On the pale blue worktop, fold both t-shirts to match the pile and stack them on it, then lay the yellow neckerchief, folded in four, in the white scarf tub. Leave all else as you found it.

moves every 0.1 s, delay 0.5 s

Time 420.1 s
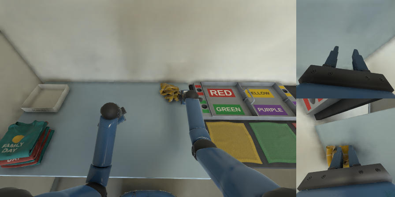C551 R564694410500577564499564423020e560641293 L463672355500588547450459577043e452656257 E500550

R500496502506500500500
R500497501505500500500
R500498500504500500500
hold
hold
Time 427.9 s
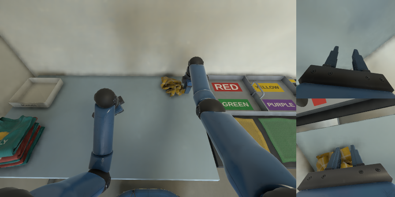C551 R567671405500600509500509400031e562609320 L463651355500588547450460577043e454653269 E500550

R500505500
R500503501
R500502500500500500497
hold
hold
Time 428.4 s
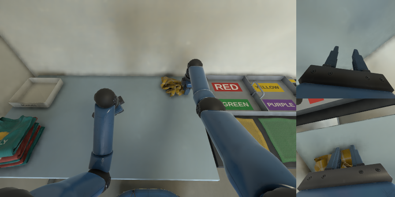C551 R567675405500600509500509400031e562607321 L463651355500588547450460577043e454653269 E500550

hold
hold
hold
R500502503501500500490
R500502505501500500490
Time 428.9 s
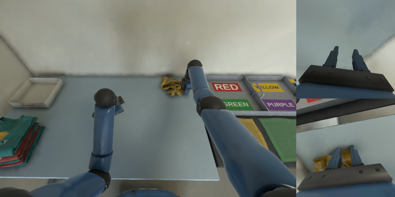C551 R567675405500600508500508400029e562606322 L463651355500588547450459577043e454653270 E500550

R500501505500500500494
R500502505500500500490
R500502505
R500502504501500500490e500480509
Re500492504
R500501501500500500495
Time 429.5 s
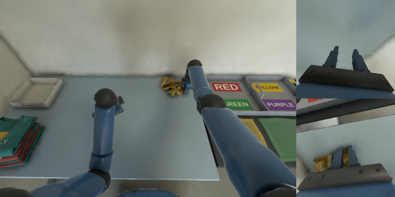C551 R567675407500600508500508400019e562602324 L463651355500588547450459577043e454653270 E500550

R500501500500500500495
R500501500500500500495
hold
hold
Re500496501
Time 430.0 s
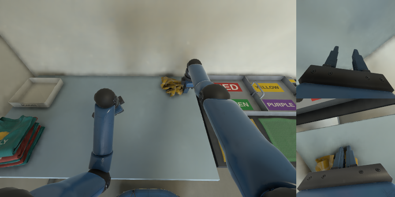C551 R567676408500600508500508400010e562595326 L463651355500588547450459577043e454653270 E500550

R500501500
hold
hold
hold
hold
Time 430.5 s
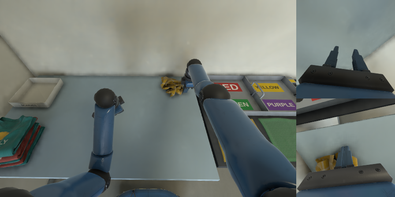C551 R567676408500600509500509400000e562594326 L463651355500588547450460577043e454653270 E500550

R500498502501500500500e499523491
R499494499503500500500e498547482
R498489494504500500500e498553474
R496482490506500500500e497547474
R495480489508500500500
R494479489509500500500
R494480488509500500500
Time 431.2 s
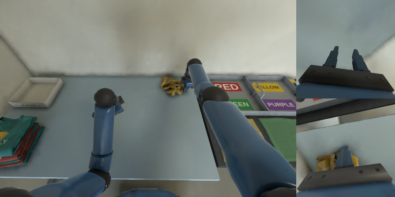C551 R567674408500599511500511401000e562604322 L463651355500588547450460577043e454653269 E500550

R494480488510500500500
R494482488509500500500
R493484488508500500500
R494487490507500500500
R496491493505500500500
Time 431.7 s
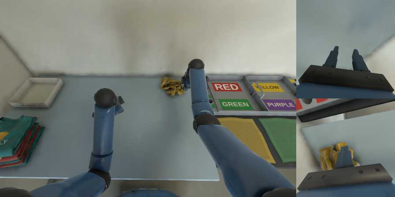C551 R564664402500597526500526403000e560625309 L463651355500588547450460577043e454653270 E500550

R497494496503500500500
hold
R500500499
hold
hold
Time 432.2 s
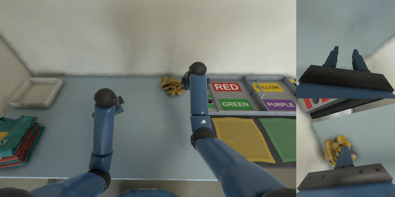C551 R561656397500592540500540408000e558635300 L463651355500588547450460577043e454653270 E500550

R501500503499500500519
R502500506498500500538
R503500509496500500500
R504502511495500500540
R505503511494500500540
R504504511493500500540
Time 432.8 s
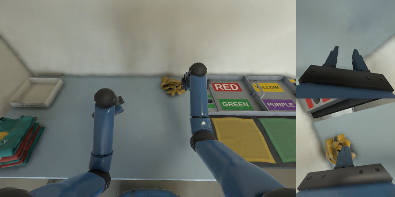C551 R561656397500592540500540408000e558635300 L463651355500588547450459577043e454653270 E500550

R502506509494500500540
R501510507495500500540
R501512504497500500540
R501512503500500500528
R500513503
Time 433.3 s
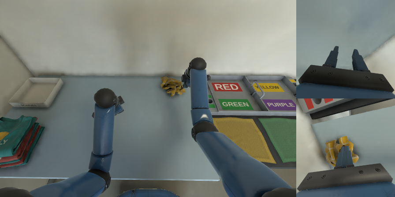C551 R563657403500595530500530405000e559626309 L463651355500588547450459577043e454653269 E500550

R500513503
R500513503
R500513503
R500511503
R500510503
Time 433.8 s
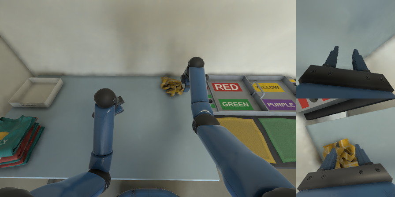C551 R563664405500597526500526403056e560622312 L463651355500588547450460577043e454653269 E500550

R500507502
R500505501
hold
hold
hold
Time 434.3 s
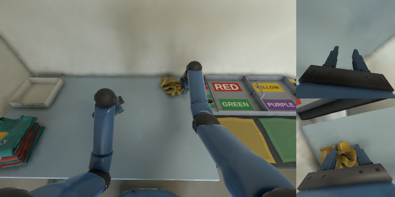C551 R563671407500597526500526403056e560622312 L463651355500588547450460577043e454653269 E500550

R500500500500500500489
R500501501500500500478
R500501501
R500501500500500500467
hold
R500500500500500500490
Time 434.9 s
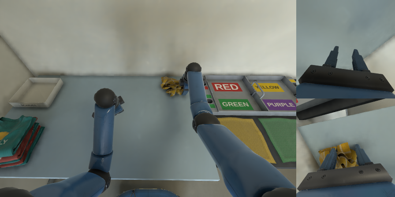C551 R563672407500597526500526403056e560621312 L463651355500588547450460577043e454653270 E500550

R500501501500500500490
R500501501500500500490
R500500500500500500490
R500500499500500500490
R500500499500500500490
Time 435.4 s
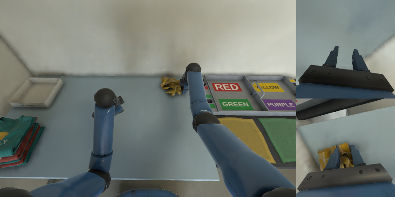C551 R563673408500597526500526403023e560621313 L463651355500588547450460577043e454653269 E500550

R500500500500500500490
R500500500500500500493
R500500500500500500493
R500500500500500500490
R500500500500500500493
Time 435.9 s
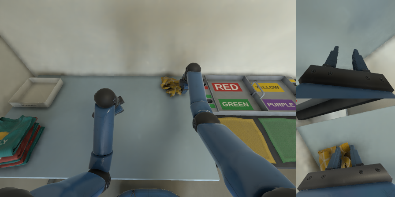C551 R563673408500597526500526403021e560621313 L463651355500588547450460577043e454653269 E500550

R499500500500500500495
hold
R500499500
hold
hold
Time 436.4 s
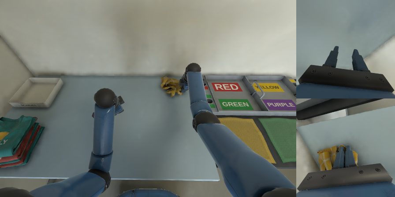C551 R563674408500597526500526403004e560621313 L463651355500588547450460577043e454653270 E500550

hold
hold
hold
hold
hold
hold
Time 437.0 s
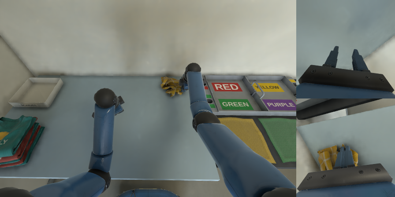C551 R563673408500597526500526403003e560621313 L463651355500588547450460577043e454653270 E500550

hold
R499495498501500500500
R498489496
R497483494502500500500
R496480492504500500500
R495479491505500500500
R495479491505500500500
R494480490505500500500
R493481489505500500500
R493482488506500500500
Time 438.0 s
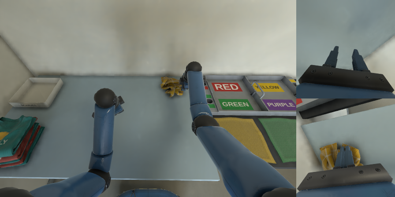C551 R562667406500595530500530405003e559625309 L463651355500588547450460577043e454653269 E500550

R493482488506500500500
R493484489505500500500
R494487490504500500500
R495491492503500500500
R496494495502500500500
